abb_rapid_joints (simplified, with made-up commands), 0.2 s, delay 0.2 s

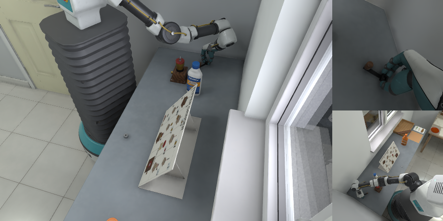R joints 33 29 53 61 -94 -100, 458 -390 15, 0 0 -100, 13 99 0, 16, tips 15 29 125, 24 60 126, 6 60 126, -10 40 66, -21 39 59. Torso joints 337. Base. Camera -474 -1063 873, 44 49 -75, 73 -68 -2
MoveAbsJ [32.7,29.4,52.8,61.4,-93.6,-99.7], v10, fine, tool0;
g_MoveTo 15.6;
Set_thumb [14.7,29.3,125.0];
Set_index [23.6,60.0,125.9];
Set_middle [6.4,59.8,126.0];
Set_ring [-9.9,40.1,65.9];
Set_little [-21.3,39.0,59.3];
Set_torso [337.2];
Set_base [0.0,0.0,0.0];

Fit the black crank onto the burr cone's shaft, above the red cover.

MoveAbsJ [32.4,29.8,54.1,61.9,-94.1,-98.9], v30, fine, tool0;
g_MoveTo 0.6;
Set_thumb [15.6,42.2,120.9];
Set_index [22.6,55.2,123.7];
Set_middle [6.4,55.1,122.7];
Set_ring [-9.9,40.1,62.9];
Set_little [-20.3,39.0,56.3];
Set_base [0.1,0.0,0.0];
